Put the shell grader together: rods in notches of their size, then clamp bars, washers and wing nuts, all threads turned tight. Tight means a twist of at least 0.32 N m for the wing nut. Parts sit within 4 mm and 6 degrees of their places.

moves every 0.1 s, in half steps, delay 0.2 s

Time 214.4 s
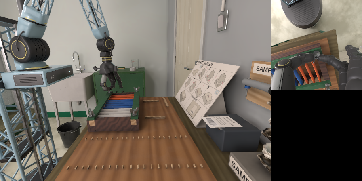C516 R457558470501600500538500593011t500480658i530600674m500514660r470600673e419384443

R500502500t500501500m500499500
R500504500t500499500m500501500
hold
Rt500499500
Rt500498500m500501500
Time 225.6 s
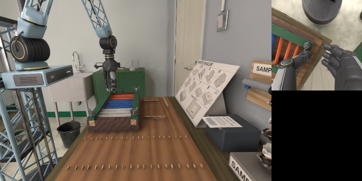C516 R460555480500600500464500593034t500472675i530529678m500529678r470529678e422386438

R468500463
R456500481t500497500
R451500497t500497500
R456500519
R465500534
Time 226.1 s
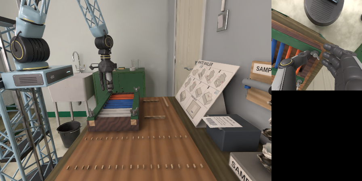C516 R453555471501600500463500593038t500468676i530529678m500529678r470529678e417384434

R483500546t500501500
R501498548t500502500
R521500544t500503500
R536500532t500504499
R546500515t500504499
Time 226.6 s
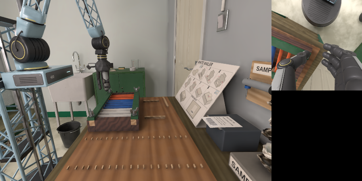C516 R448555480501600500464500593040t500466676i530529678m500529678r470529678e416382441

R550500497
R544500477t500501500e517514468
R532502462e508508463
R513500452e494500466
R493500452t500498501
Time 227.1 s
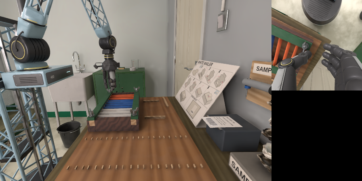C516 R459555481500600500464500593035t500471675i530529678m500529678r470529678e422385439

R474500461t500497501
R461500470
R454500487t500497500
R452500507t500498500
R461500526
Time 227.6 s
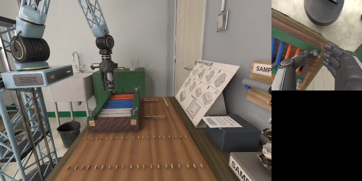C516 R455555471501600500463500593037t500469676i530529678m500529678r470529678e418384433

R472500541
R491500547
R509500547t500502500
R528500539t500503500
R541500526
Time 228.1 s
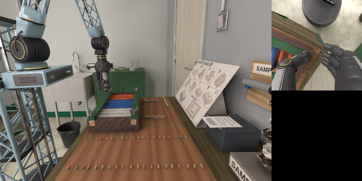C516 R448555479501600500464500593040t500466676i530529678m500529678r470529678e416382440

R549500507t500503499
R547500489
R537500470
R526500457
R503500451
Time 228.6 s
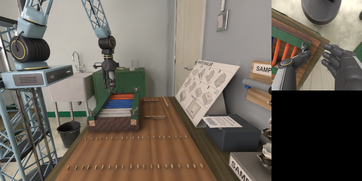C516 R458555482500600500464500593035t500471675i530529678m500529678r470529678e422385439

R485500453t500498501
R468500463t500497501
R457500476
R451500497
R457500511t500499500
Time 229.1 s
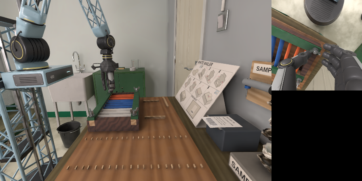C516 R456555472500600500463500593036t500469676i530529678m500529678r470529678e419384433

R488500501
R516502482
R522502480t500501500
R509502489t500501500
hold
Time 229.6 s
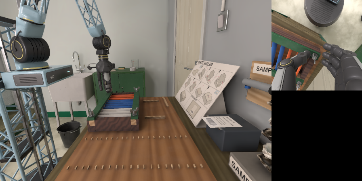C516 R452556470500600500463500593039t500467676i530529678m500529678r470529678e416382435

Rt500502500i500498500m500498500r500498500
Rt500505500i500495500m500495500r500495500
Rt500505500m500495500
Rt500505500i500495500m500495500r500495500
Rt500505500i500495500m500495500r500495500
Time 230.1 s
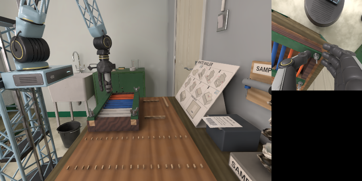C516 R453556469500600500464500593032t500471676i530526678m500526678r470526678e416383433

Rt500505500i500495500m500495500r500495500
Rt500505500i500495500m500495500r500495500
Rt500505500i500495500m500495500r500495500
Rt500505500i500495500m500495500r500495500
Rt500505500i500495500m500495500r500495500
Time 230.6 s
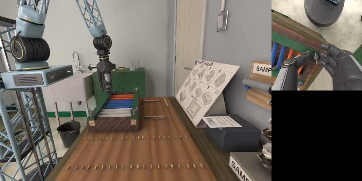C516 R453556469500600500464500593018t500478676i530519678m500519678r470519678e416383433

Rt500505500i500495500m500495500r500495500
Rt500505500i500495500m500495500r500495500
Rt500505500i500495500m500495500r500495500
Rt500500499i500495500m500495500r500500499
Rt500505498i500498499m500498499r500497499
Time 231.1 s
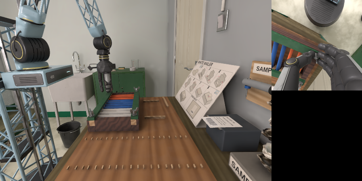C516 R453556469500600500464500593005t500484676i530512678m500512678r470512678e416383433

Rt500515493i500494497m500493497r500492497
Rt500525487i500489494m500488494r500486494
Rt500526486i500489494m500486493r500486494
Rt500524487i500491496m500483492
Ri500496499m500481492
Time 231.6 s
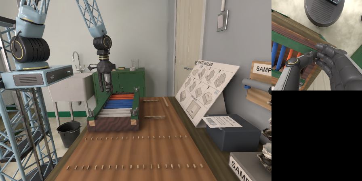C516 R453556469500600500464500593000t500490674i530502674m500511678r470507677e416383433

Rt500522488m500480491
hold
hold
R500498504500520498500
R501498508500544498500
R501498512500572500500
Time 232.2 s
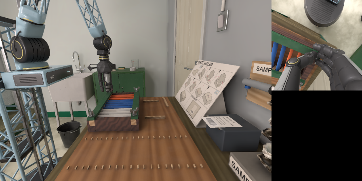C516 R453556469500600500464500593000t500491674i530496672m500512678r470506676e416383433

R503498514500590500500
R505498513500602500500m500479491
R507498513500604500500
R509498513500604500500e496496539
R511498511500604500500
